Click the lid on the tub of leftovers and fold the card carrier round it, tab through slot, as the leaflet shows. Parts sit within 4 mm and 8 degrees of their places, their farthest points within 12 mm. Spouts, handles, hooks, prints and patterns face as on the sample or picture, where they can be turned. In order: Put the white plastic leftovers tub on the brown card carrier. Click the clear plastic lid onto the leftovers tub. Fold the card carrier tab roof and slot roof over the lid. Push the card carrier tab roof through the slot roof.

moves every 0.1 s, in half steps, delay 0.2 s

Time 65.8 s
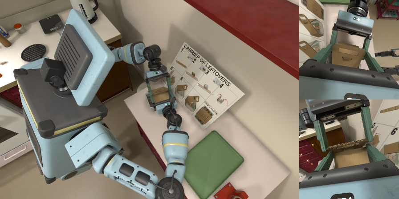C561 R504689366470521593595499531103e508659241 L505682362519580443405499468099e427667417

hold
R501506498
R502512494
R503514492e500496500
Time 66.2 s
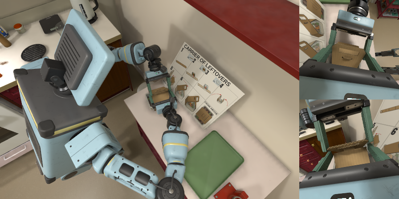C561 R504689366470521593595500531108e508659241 L506682362519580443405500468099e427667417

R502514494e500494500
hold
hold
hold
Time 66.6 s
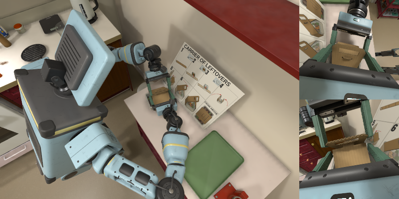C561 R504691365470520593595499531108e508659240 L506683362519580443405500468099e427667417

R500500500500500500497 L498502499
hold
R500500500500500500497
hold
R500500500500500500497
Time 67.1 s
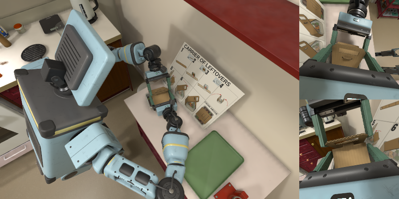C561 R504691365470520593595499531105e508659240 L505683362519580443405500468099e427667417

hold
R500500500499500502497
hold
L500504500
hold
L499506497
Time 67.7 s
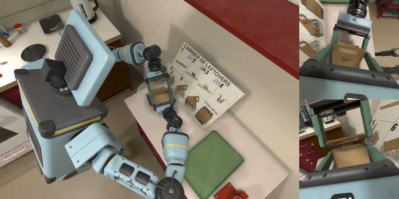C561 R505691365470521593595499531099e508659240 L505683362519580443405500468099e427667417

R502500501 L498506496
R502498501 L498508496
L497508498
R503498502 L497508498
hold
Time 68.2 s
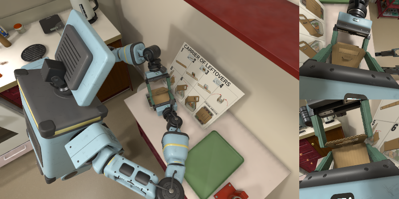C561 R504691365470521593595499531099e508659240 L505683361519580443405500468099e427667417

hold
L499506497
R503498502 L502506497
L502506497
R501498503 L502506497
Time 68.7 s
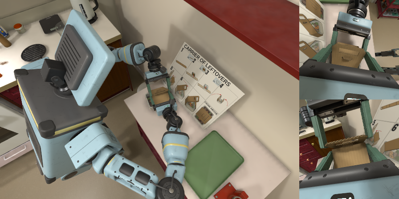C561 R504691365470521593595499531099e508659241 L505683361519580443405500468099e427667417

R499498502500500500500
R500498500
L501504498
R500498500
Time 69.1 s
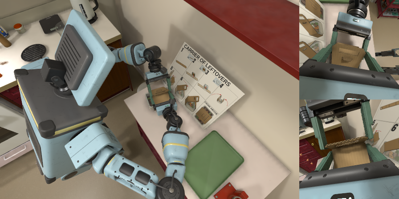C561 R504691365470521593595499531099e508659241 L506683361519580444405500468099e427667417

R500498500500500500511 L501504498498500499511
R500500500 L501502498
R499504502 L500498500500500500500
R498506499 L499494502
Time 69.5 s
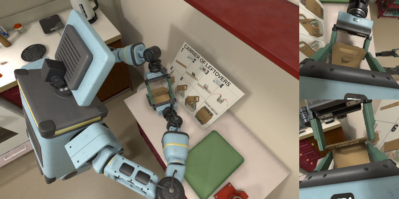C561 R504691365470521593595499531110e508659241 L506684361519580443405500468110e427668417

R501502496
R504498491 L498492503
R504496486 L497488508
R506496473 L494478516
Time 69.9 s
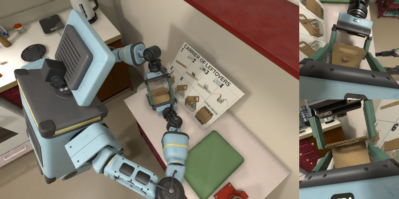C561 R505691365470521593595499531110e508659240 L506683361519580444405500468110e427667417

R509494458 L489468524
R512492438 L480454533
R511492426 L474448538
R505494424 L470448538
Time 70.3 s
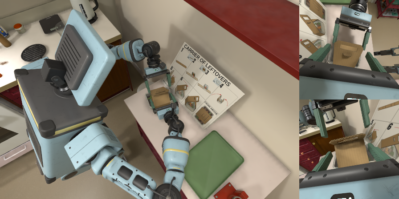C561 R506690358470521593595499531110e505659235 L504677365519580444405500468110e426665419

R502496429 L469452532
R501498448 L476464525
R502498468 L484478516
R500500486 L493490507
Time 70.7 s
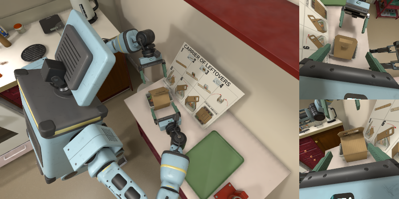C561 R508689342470521593595499530110e496661222 L497667373520580444405500468110e422660424

R501500496
hold
hold
hold
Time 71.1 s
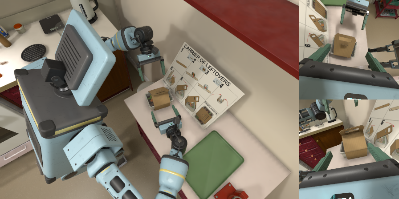C561 R508689339470521593595499531110e493662219 L496665374519580444405500468110e421659426

hold
hold
hold
hold
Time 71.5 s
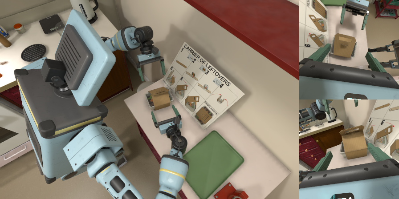C561 R508689339470521593595499531110e493662219 L496665374519580444405500468110e421659426

hold
hold
hold
hold
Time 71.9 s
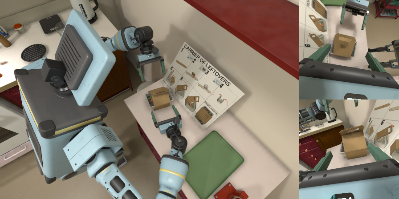C561 R508689339470521593595499531110e493662219 L496665374519580444405500468110e421659426

done
